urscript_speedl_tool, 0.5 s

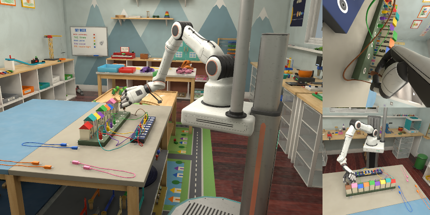R -250 511 1764, -69 59 42, -54 -3 -84, 0, tips 24 51 154, 26 80 157, 9 65 88, -14 61 79, -31 59 72. Base. Camera 1338, 0 28 96, 100 -2 0

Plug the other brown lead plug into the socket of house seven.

speedl(in_tool([0.007, -0.002, 0.008, -0.06, 0.00, 0.09]), a=5)
rq_move(255)
set_thumb([0.000, 0.000, 0.000])
set_index([0.000, 0.000, 0.000])
set_middle([0.000, 0.000, 0.000])
set_ring([0.000, 0.000, 0.000])
set_little([0.000, 0.000, 0.000])
set_base([0.000, 0.000, 0.000])
